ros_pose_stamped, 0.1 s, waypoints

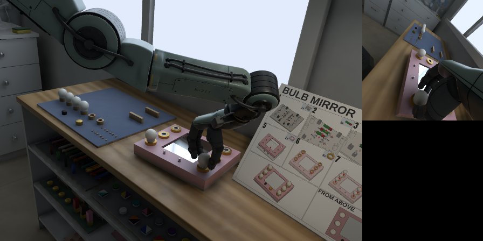R 548 -333 74, 1 0 -100, 25 97 0, 40, tips 19 26 148, 30 86 150, 8 86 150, -13 48 80. Base. Camera -21 -716 498, 69 58 -43, 67 -74 9
pose: {position: {x: 0.5480, y: -0.3327, z: 0.0743}, orientation: {x: 0.128, y: 0.992, z: 0.001, w: 0.004}}
gripper: {position: 0.0402}
thumb: {thumb_x: 0.0192, thumb_y: 0.0264, thumb_z: 0.1485}
index: {index_x: 0.0303, index_y: 0.0858, index_z: 0.1497}
middle: {middle_x: 0.0077, middle_y: 0.0855, middle_z: 0.1499}
ring: {ring_x: -0.0134, ring_y: 0.0484, ring_z: 0.0796}
base: {forward: 0.0000, left: 0.0000, turn_left: 0.000}

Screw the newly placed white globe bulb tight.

pose: {position: {x: 0.5477, y: -0.3328, z: 0.0748}, orientation: {x: 0.129, y: 0.992, z: 0.001, w: 0.003}}
gripper: {position: 0.0347}
thumb: {thumb_x: 0.0192, thumb_y: 0.0304, thumb_z: 0.1485}
index: {index_x: 0.0303, index_y: 0.0828, index_z: 0.1496}
middle: {middle_x: 0.0077, middle_y: 0.0805, middle_z: 0.1499}
ring: {ring_x: -0.0134, ring_y: 0.0483, ring_z: 0.0797}
base: {forward: -0.0001, left: 0.0000, turn_left: -0.001}
